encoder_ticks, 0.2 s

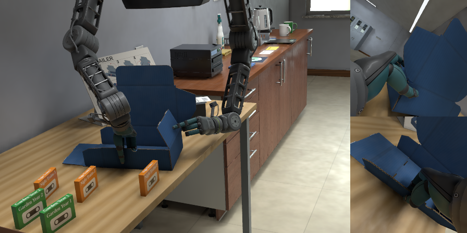R joints 39 5 -72 50 60 -89 -145, 416 -58 34, 16 2 -99, -98 -14 -16, 0, tips 16 33 122, 20 46 124, 4 45 122, -11 45 120. L joints -28 6 -8 73 151 -59 -95, 292 94 103, 38 -91 -15, -85 -28 -44, 50, tips 16 -3 125, 15 -92 126, 6 -43 74, -10 -40 66. Torso joints 573. Base. Camera 1730 561 644, -90 -29 -31, -29 96 -7
2497,2105,1230,2618,2729,1030,403,0,16,33,122,20,46,124,4,45,122,-11,45,120,1725,2115,1961,2878,3769,1375,962,50,16,-3,125,15,-92,126,6,-43,74,-10,-40,66,573,0,0,2048

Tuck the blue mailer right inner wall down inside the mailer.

2492,2103,1226,2612,2726,1038,400,0,19,65,107,19,26,113,5,40,119,-11,45,119,1737,2123,1936,2876,3755,1429,1020,34,16,-7,125,15,-92,125,6,-43,74,-10,-40,67,573,0,0,2048
